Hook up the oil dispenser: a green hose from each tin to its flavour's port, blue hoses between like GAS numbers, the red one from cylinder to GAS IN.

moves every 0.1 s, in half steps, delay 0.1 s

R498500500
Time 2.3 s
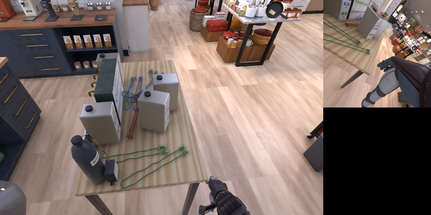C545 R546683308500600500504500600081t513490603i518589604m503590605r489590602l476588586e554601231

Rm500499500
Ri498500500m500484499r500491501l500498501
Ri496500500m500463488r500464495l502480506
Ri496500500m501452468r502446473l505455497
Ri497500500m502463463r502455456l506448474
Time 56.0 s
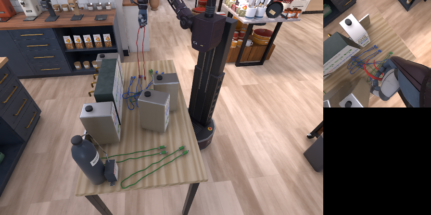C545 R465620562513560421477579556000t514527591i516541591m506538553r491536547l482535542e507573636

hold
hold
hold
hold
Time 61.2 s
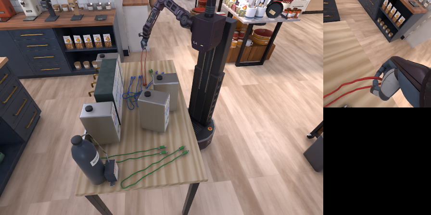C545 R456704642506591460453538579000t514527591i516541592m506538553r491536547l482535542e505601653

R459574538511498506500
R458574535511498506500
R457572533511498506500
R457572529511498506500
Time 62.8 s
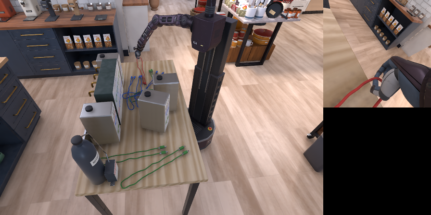C545 R437737658500596474448523582000t514527591i516541592m506538553r491536547l482535542e492637644

Rt500501500i500501499m500500502r500500501l500500501
Rt499491501i498516501m500499506r500497503l500499502
Rt499485501i497525500r500498507l501498505
Rt498484500i497525499m500499507l501498506
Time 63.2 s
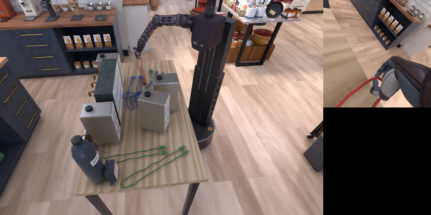C545 R437736658500596474448523582007t514524591i515549592m506537556r492535549l482534544e492637644

Ri498514499m500500505
Rt500496499r500500502l500500503
hold
Rr500500501
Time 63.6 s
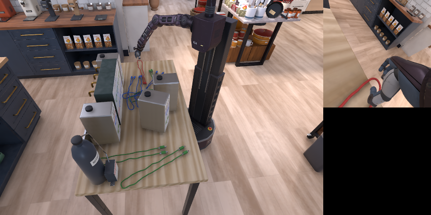C545 R437736658500596474448523582029t513511591i513568591m506536562r492534555l482533550e492637644

Rr500500501
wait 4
R502494498
R502470498
R502442498
R504424497
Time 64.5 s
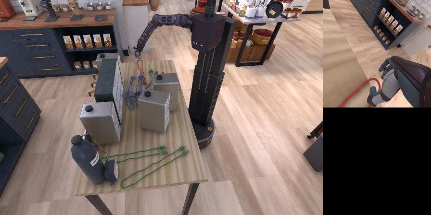C545 R437735658500596474448523582029t513511591i513568591m506537562r492534555l482533550e493635644

R506428497
R503454495
hold
R502498498
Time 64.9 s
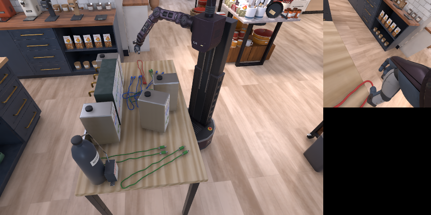C545 R437722658500597474448522582029t513511591i513568591m506537562r492534555l482533550e495624648

hold
hold
Rt500499501i500501502
Rt501496506i499505507
Rt503490511i499513512
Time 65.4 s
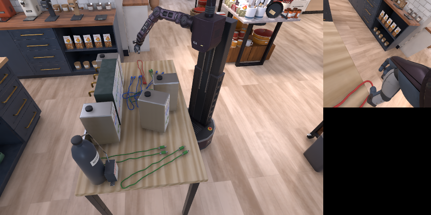C545 R437721658500596474448523582029t513511591i513568592m506537562r492534555l482533550e495624648

Rt500483512i500516511
Rt500483507i501513506
Rt498489502i501508500
Rt499495499
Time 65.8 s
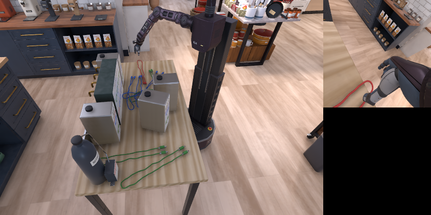C545 R437721658500596474448523582054t514495604i512586605m506537562r492534555l482533550e495624648

hold
hold
Ri500503499
hold
Rt499501501i501500500
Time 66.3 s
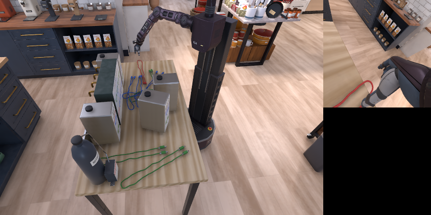C545 R437721658500596474448523582059t513490603i513586605m506537562r492534555l482533550e495624648

R502492498t499518502i500488501
R501484496t500517502
R501468496i499489500
R504454497t500508499i500492499
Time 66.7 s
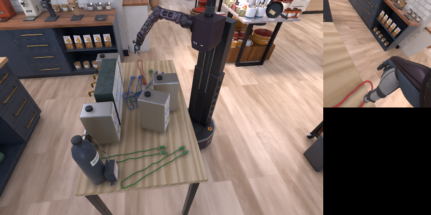C545 R437720658500596474448523582042t512502605i513577606m506537562r492534555l482533550e495622649

R504436497t500510500i500490500
R502420498t500511500i500489500
R501402496t500504500i500494500
R501388496t500504499i500495499m500500499r500500499
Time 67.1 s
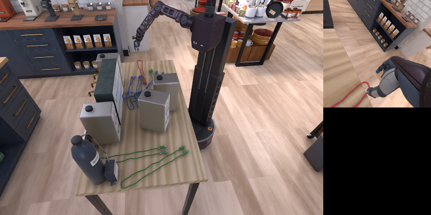C545 R437708658500597474448522583025t513513605i513566606m506537562r492534555l482533550e498613651

R503378495t500503500i500495500m499500500r500499500
R503376495r500499500e545440514
R502382491496498501500t500501500i500499500m500500501r500500501
R506398487490498502500t500505499i501495499m501500500r500501499
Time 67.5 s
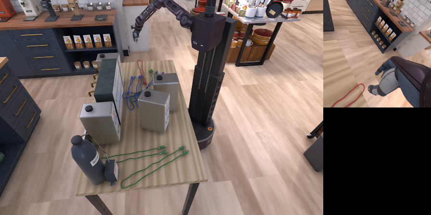C545 R437684658500597474448522583018t513518605i513560605m505536562r492533555l482533550e506599653

R508420476482496501500t500502500i500499500m500500501r500501500
R510440468474494503500
R512466457464490503500
R516490446456486504500
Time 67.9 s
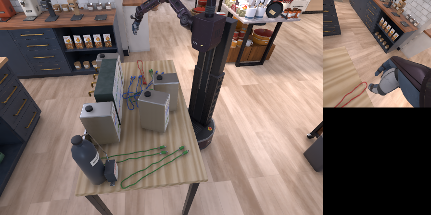C545 R438667653499593463446530578014t513520605i513558605m505536563r492534555l482533550e515592656

R520518433450482504500
R522540423448478504500
R523556410446474504500
R526564401450470505500
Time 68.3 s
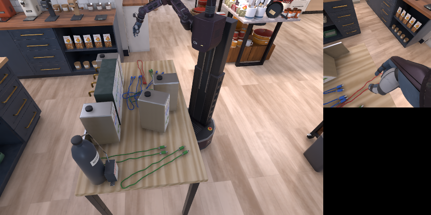C545 R442669640503576435436551557015t513520605i513559605m505536563r492534555l482533550e520600661

R525568397458468506500
R527568395467468510500
R527566395478468514500
R530566392490470520500
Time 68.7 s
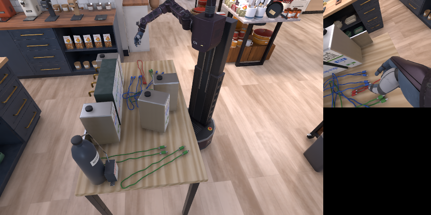C545 R447681620516553417424561524015t513520605i513559605m505536563r492534555l482533550e518615664

R530564392499472527500
R531562394506476533500
R527560399511478539500
R528556403517480544500
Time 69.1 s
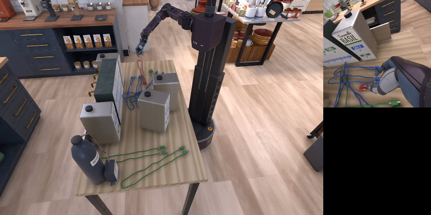C545 R453695598523554419412547506015t513520605i513559605m505536563r492534555l482533550e511622661

R528558411517484544500
R527564419516486542500
R520566433513490538500
R517570448512492532500
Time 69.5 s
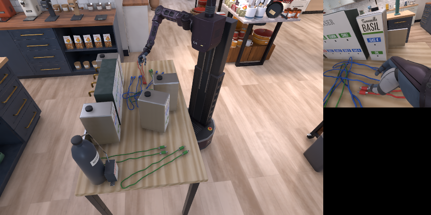C545 R459708581515568428402518498015t513520605i513559605m505536563r492534555l482533550e497624651

R513568461509494525500
R509564472508496519500
R507554482505498513500
R504548491
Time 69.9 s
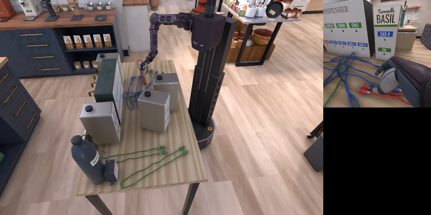C545 R461722572505575434400500493015t513520605i513559605m505536563r492534555l482533550e488635639

R504538497
R502528498
R502516498
hold
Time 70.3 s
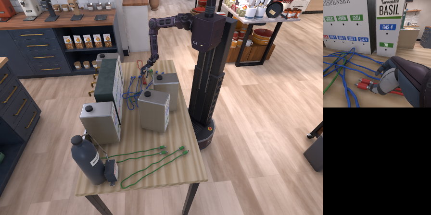C545 R461730571503575434400497493015t513520605i513559605m505536563r492534555l482533550e486641633

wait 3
R500498500
hold
R500498500
hold
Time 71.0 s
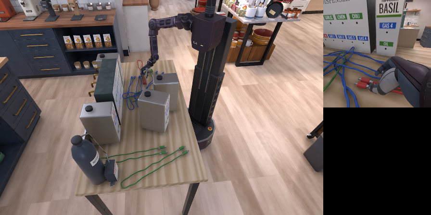C545 R461731572503576435400497493015t513520605i513559605m505536563r492534555l482533550e485641633

hold
R501500496500498500500t500502500i500498500
R497504486500494500500t500504499i500496499m500500499
R493508475500492500500t500509498i501491498m500500498r500500498l500500498
R489514463500488500500t500501500i500499500m500501500r500499500l501500500e486512470
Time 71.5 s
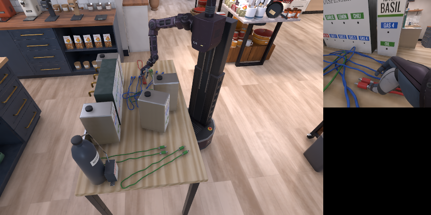C545 R460732570504576435401497490011t513522604i513556605m505536562r492534555l482533550e485642632

R486518460500486502500m500500501l500500501
R490520469500488502500t500496501r500500501l500500501
R497518482500494500500
R501516494
